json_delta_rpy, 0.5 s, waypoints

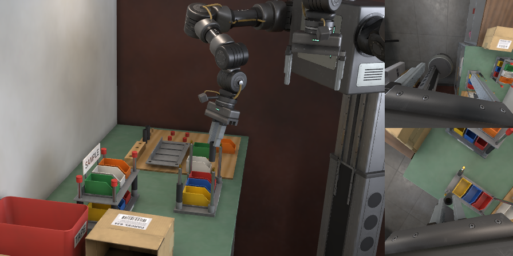R 476 -14 256, 27 6 -96, 28 -96 1, 18. L 400 370 546, 0 0 -100, 76 -65 0, 110. Base. Camera 1140 1410 840, -36 -87 -33, -93 37 4

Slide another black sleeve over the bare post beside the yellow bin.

{"right": {"position": {"x": -1.5, "y": 15.6, "z": -4.6}, "rotation": {"roll": 0.3, "pitch": 0.0, "yaw": 1.5}, "grip": 0.00}, "left": {"position": {"x": 0.1, "y": -0.2, "z": 0.0}}}
